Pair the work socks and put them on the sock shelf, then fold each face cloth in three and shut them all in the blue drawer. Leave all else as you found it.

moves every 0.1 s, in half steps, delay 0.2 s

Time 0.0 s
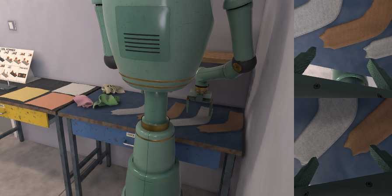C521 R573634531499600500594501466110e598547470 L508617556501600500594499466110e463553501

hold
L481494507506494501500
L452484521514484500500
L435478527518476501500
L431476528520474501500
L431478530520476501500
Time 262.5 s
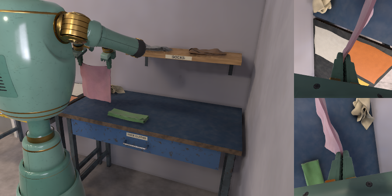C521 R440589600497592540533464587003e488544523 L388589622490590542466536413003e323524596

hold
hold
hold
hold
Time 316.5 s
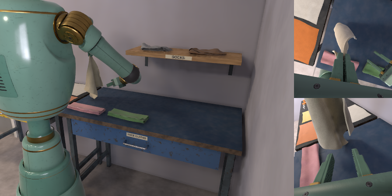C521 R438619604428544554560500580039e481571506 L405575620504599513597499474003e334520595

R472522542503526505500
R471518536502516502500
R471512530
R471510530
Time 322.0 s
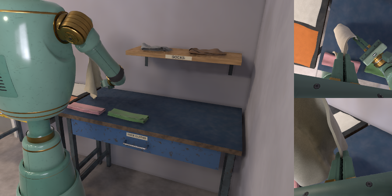C521 R422625624439542567573497568003e462575520 L405575619506599515594499467003e332521595

R517488480499498490500 L499498492505514497500
R517486478497496490500 L499500492507516497500
R518486476495496489500 L499500492506518499500
R520486477495496489500 L501500492506518499500
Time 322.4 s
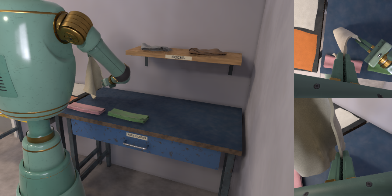C521 R426623620442547566572494569003e470573516 L405575618509598518590499457003e330522596

R520482475497496490500 L501500490507518497500
R520482475498496488500 L501500490507520497500
R520480475496496485500 L499498492508522497500
R522476475496496485500 L499500490508524497500
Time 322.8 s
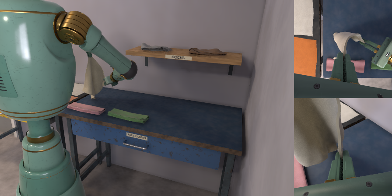C521 R430620614444554563570490571003e479568513 L405575616514597521584500445003e327524596

R522476475496496485500e537460493 L502500488508526497500
R522476473494496485500 L501500490509526495500
R524474473494496483500 L499500490509528495500
R522472473494496483500 L499500490510528497500
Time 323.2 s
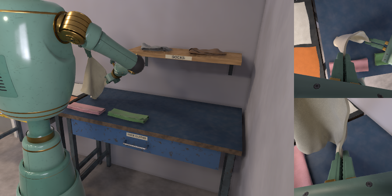C521 R435616609449562560567484573003e488560511 L406575615520595524572503431003e324526596

R522470475494496483500 L501500490511528495500
R524470473495494481500 L501500490511530495500
R524470473495494481500 L499500490511530495500
R522470475495496481500 L499500490511530495500
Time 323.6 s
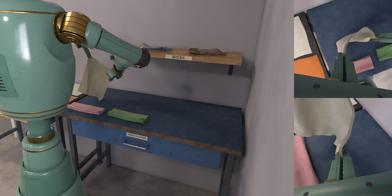C521 R440610604455569557563479575003e494552509 L406575613527593526558506419003e319529596

R522468475495496481500 L501500490510528497500
R524468475494496483500 L501500490510528497500
R522470475494494483500 L501500492509528495500
R522470477494494483500 L501500494509528495500
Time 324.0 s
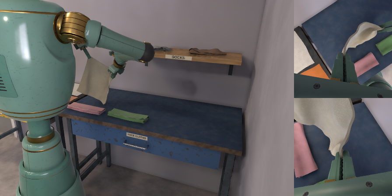C521 R445604598464577553557473578003e499546506 L406576611536589527538512408003e315532595

R521468479494496483500 L501500492511528495500
R521468481496496483500 L501500494511526495500
R519470482496496483500 L501500494508526497500
R516472484494496485500 L503500494508524497500
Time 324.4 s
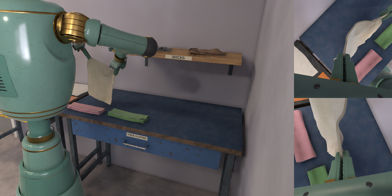C521 R451596592474584548550469581003e502539504 L407576610545586524516519403003e311536594

R514472486494496487500 L503500496508522497500e489516494
R516472488496496487500 L501500496507522497500
R516472490498498488500 L501500494507520497500
R513474492498498488500 L503500494507518497500
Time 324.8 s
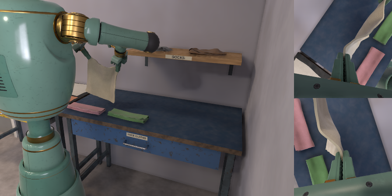C521 R455590589483588545544466583003e503534503 L408576609551583521498525403003e308538593

R513476494496498487500 L503500496507518497500
R513478496495498489500 L502500498507516497500
R510478497497498492500 L500500500506514499500
R508480497497498492500 L500500500504514499500
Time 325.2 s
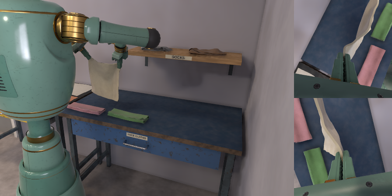C521 R459584587491590542539464585003e504530503 L408576608556581517484530406003e306540592

R508480497499498492500 L502500498504514499500
R508482499499498494500 L502500500504512499500
R508484501497498493500 L504500501504510499500
R508486503497498493500 L504500501504510499500
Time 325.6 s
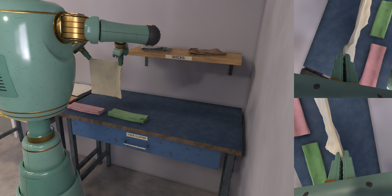C521 R461580586496591541536463586003e504527504 L409576608558580514475534410003e305541592

R508486503499498494500 L502500502504510499500
R504490501
R500496500
hold
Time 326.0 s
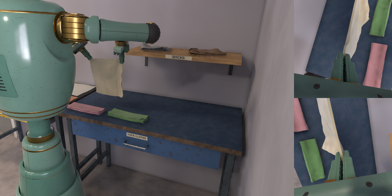C521 R463577587500592539533463587003e504525505 L410577609560579512468537413003e305542592

hold
hold
hold
hold
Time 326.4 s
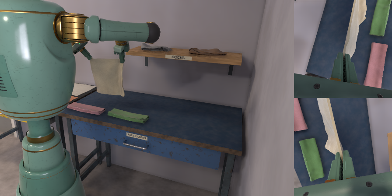C521 R463576587500592539533463587003e503524506 L410577609560579512468537413003e305542592

hold
hold
hold
hold
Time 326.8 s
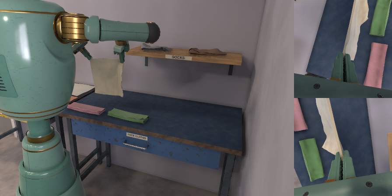C521 R463576587500592539533463587003e503524506 L410577609560579512468537413003e305542592

hold
hold
Re500510498
Re496532501
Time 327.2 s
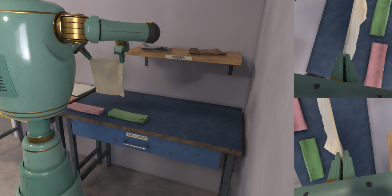C521 R463576587500592539533463587003e503524506 L410577609560579512468537413003e305542592

Re492556501
Re488566500
Re484566502
Re479566503
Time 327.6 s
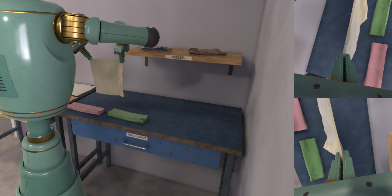C521 R463576587500592539532463587003e503531506 L410577609560579512468537413003e305542592

R498500500500500498500e475566504
R498500500e469568508
Re462570509
Re456570510
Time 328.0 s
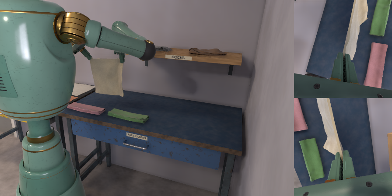C521 R463576587500592539532463587003e498546506 L410577609560579512468537413003e305542592

Re448566513
Re441564516
Re437560519
R500500500e445546516
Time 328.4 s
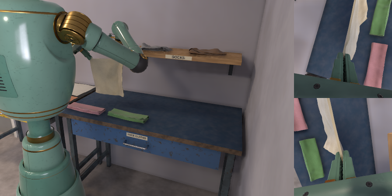C521 R463576587499592539532463587003e489561508 L410577609560579512468537413003e305542592

Re470522510
hold
hold
hold
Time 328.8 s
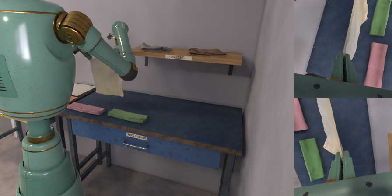C521 R463576587500592539532463587003e478571511 L410577609560579512468537413003e305542592

hold
hold
hold
hold
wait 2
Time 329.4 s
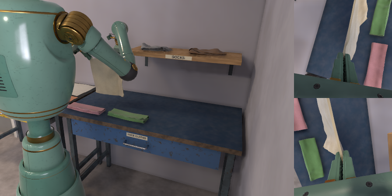C521 R463576587500592539532463587003e478571511 L410577609560579512468537413003e305542592

hold
B500497500
B501490499
B501483498
B502476498
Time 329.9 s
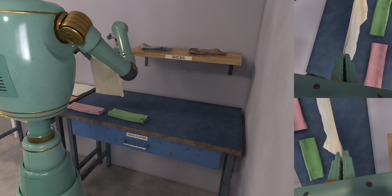C521 R463576587500592539532463587003e479571511 L410577609561579512468538413003e305542591

B502470498
B502464497
B503458496
B504453496
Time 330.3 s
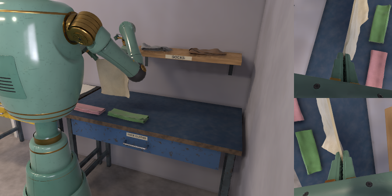C521 R476576583501592539533463587003e488570507 L422577605561579511467537413003e316542589

B504449496
B504446495
B504443495
B504441495
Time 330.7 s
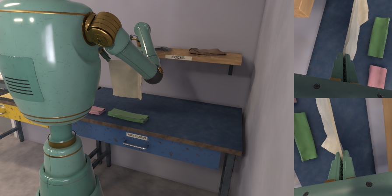C521 R494576576501592539534463587003e508571500 L442577599561579510466537414003e337542584

B504440495
B504441495
B504442495
B504443495
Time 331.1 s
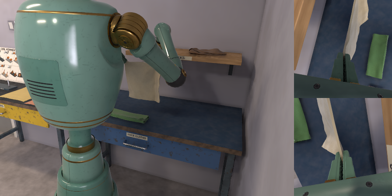C521 R524576565502592539535463586003e533571490 L472577589561579509465537414003e363542576

B504445495
B504448495
B503453496
B503458496
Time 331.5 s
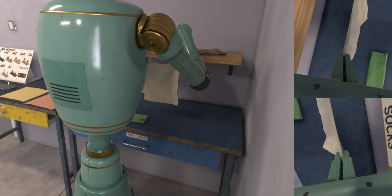C521 R549576555502592539537463585003e557571480 L497577580561579508463537415003e389542569

B503463497
B502469498
B501475498
B501482498
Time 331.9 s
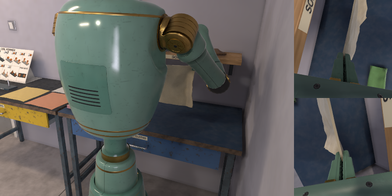C521 R567576548502592539538463585003e576571472 L515577573561579508462537415003e408542563

B501489499
hold
hold
hold
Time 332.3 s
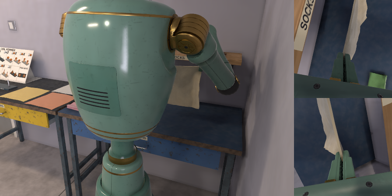C521 R574576545503592539538463585003e584571469 L522577570561579508462537415003e416542560

hold
hold
hold
hold
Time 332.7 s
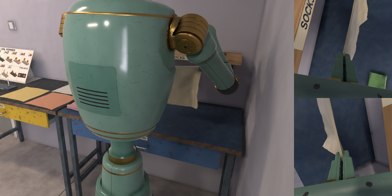C521 R573576545503592539538463585003e584571469 L522577570561579508462538415003e416542560

hold
hold
hold
hold
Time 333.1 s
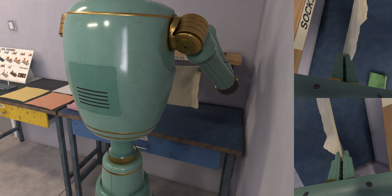C521 R573576545503592539538463585003e584571469 L522577570561579508462537415003e416542560

hold
hold
hold
hold
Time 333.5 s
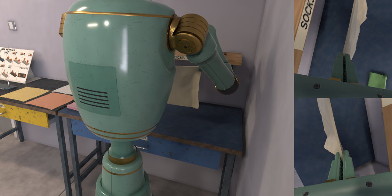C521 R573576545503592539538463585003e584571469 L522577570561579508462537415003e416542560

hold
hold
hold
hold
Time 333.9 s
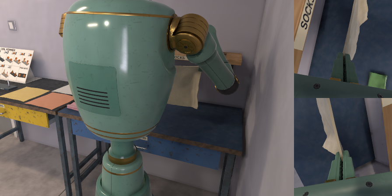C521 R573576545503592539538463585003e584571469 L522577570561579508462537415003e416542560

hold
hold
hold
hold
hold
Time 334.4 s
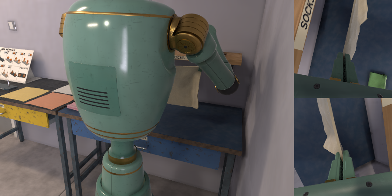C521 R573576545503592539538463585003e584571469 L522577570561579508462537415003e416542560

hold
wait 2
R506508499 L505508495
R514518498e504504486 L511516492500502500500
R519520497500502500500e509502483 L516518490
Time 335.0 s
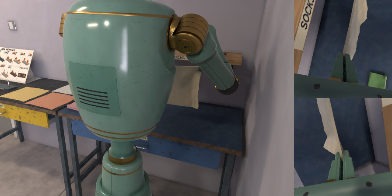C521 R573576545503592539538463585003e584571469 L522577570561579508462537415003e416542560

R519520497e506504485 L516518490500502500500
R514518498 L514518490500502500500
R512516500500502500500 L512518490500502500500
R510516501 L507516493
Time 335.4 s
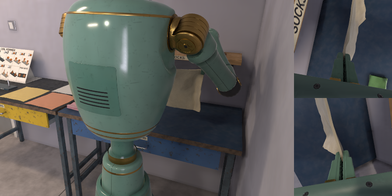C521 R577581545503592539539463585003e585572466 L525581569561579507461537416003e419544560

R506516503 L503516496
R501514504 L498516498
R501514504 L498514498
R502514502 L498514500
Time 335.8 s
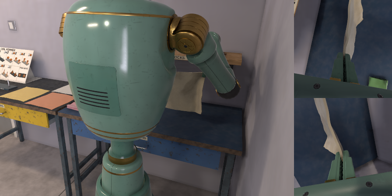C521 R579585546503592538539464584003e584573464 L527585567561579506460537416003e421547559

R500514502 L498514498
R500514502 L499514496
R500514502 L499516496
R500514500 L499516496
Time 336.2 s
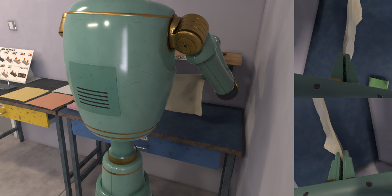C521 R580588546503592538539464584003e582575464 L526588567561579506460537416003e420548558

R500516498 L499514496
R498516498 L499514496
R498516498 L499516496
R499516496 L498516498
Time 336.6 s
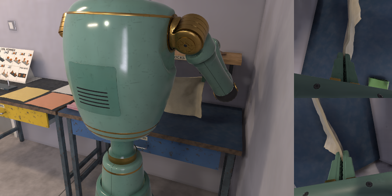C521 R580592547503592538539463584003e581576463 L526592566561579506460537416003e420550557

R497516493e489512490 L498516498
R489522480 L492522485
R483528465 L486528472
R482530457 L483530465
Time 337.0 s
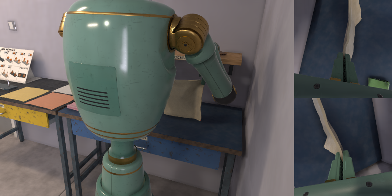C521 R579596545503592539539463584003e579578461 L526596565561579506460537416003e420552556

R482530457 L483532465
R482532459 L483532467
R482532459 L483532467
R481532461e484518455 L484534467
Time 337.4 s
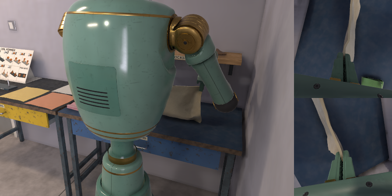C521 R575603536503592539539463584003e578582451 L522603558561579506460537416003e416557554

R481532461 L486534468
R481532461 L486532468
R483530463 L486528470
R489520476 L490516482
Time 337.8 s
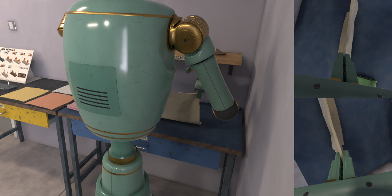C521 R571610528503592539539463584003e575586441 L519611551561579506460537416003e413562550

L497506493
hold
hold
L498498500
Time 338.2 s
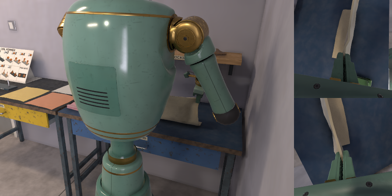C521 R569614524503592539539463584003e574587435 L517614548561579506460537416003e412564548

hold
L500498500
hold
R495510489 L495510489
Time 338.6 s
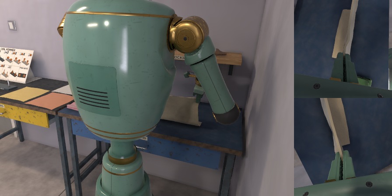C521 R569614524503592539539463584003e574587435 L517614548561579506460537416003e411564548

R490524474 L488526474
R485532465 L483534467
R481534463 L483536467
R483532463 L484536467
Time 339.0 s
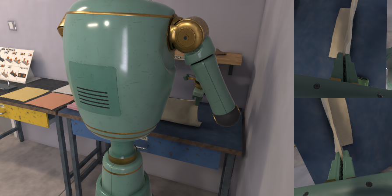C521 R568618520503592539540463584003e573587431 L516618544561579506460537416003e411566547

R483532463e482502457 L486534468
R483534465 L486532468500502500500
R483536465 L484532467
R483536465 L484534467
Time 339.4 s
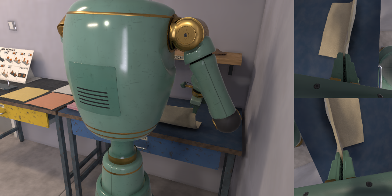C521 R564625512503592538540463584003e570588422 L513625537561579506460537416003e408571542

R483534465 L487534466
R483534465 L487536466
R485534465 L484536467
R489524476 L489524478
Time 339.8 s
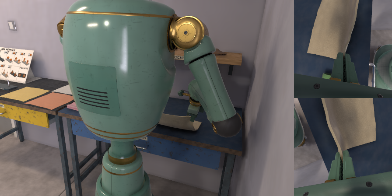C521 R560633505503592539539463584003e567587413 L510633530561579506460537416003e405575537

R495510489 L495508491
hold
L500500502
hold
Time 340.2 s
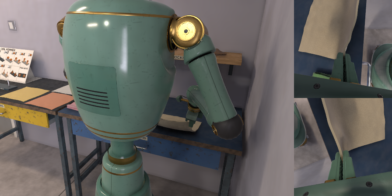C521 R558637501503592539539463584003e566586408 L508637526561579506460537416003e404578533

hold
R505502509489500505500 L505500507489500505500
R510504516478500509500 L510502516478500511500
R513502520474500512500 L511502522474500514500
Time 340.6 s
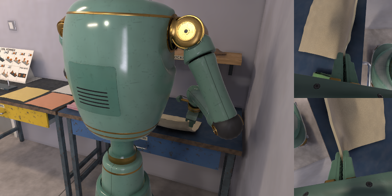C521 R558638501503593537540465585003e566586408 L508638526561579505460536416003e404578533

R515500520474500512500 L511502522472500514500
R514500518474498512500 L509498520474500512500
R512500518474498512500e510506568 L507498519474500512500
R511498520474500512500e508502570 L509500522474500512500
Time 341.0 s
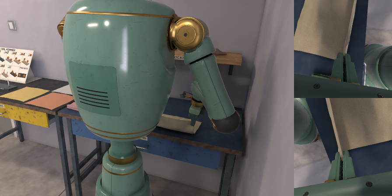C521 R561638505494598519542485590003e569588421 L510638531553584489458515411003e410573541

R511498522474500512500 L511500522474500512500
R512504518478500509500 L509504520480500513500
R510510516485500508500 L510510516486500512500
R510512516485500506500 L510514514488502512500
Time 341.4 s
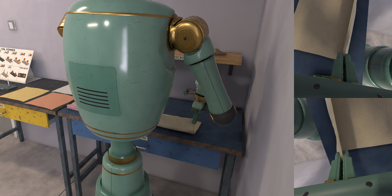C521 R564638509485599500541506591003e572588436 L512639536545585473457494410003e418568546

R510514516485500506500 L508514513488502512500
R510514516485500508500 L510512516488500512500
R510512514487500506500 L510512516488500512500
R506512511489500505500 L507512509490500511500
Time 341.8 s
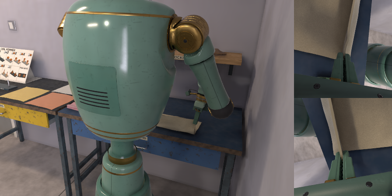C521 R566641512480598490541518590003e573587446 L514641538538586465457483411003e426567547

R503512508491500505500 L503512505493500509500
R503512507492500503500 L503514505495502507500
R503514507492500503500 L503516507493502507500
R503516505493502503500 L503516507493500507500
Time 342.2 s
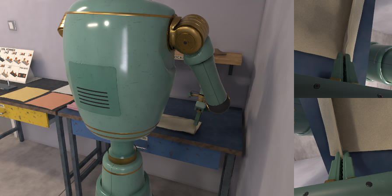C521 R567644515475595480540529587003e572585454 L516645541530585458459471413003e434568547

R501514504493502503500 L503514505495500507500
R501514504492500503500 L501514504495500507500
R503512505492498503500 L501512504493502505500
R502508502 L502508502495502503500
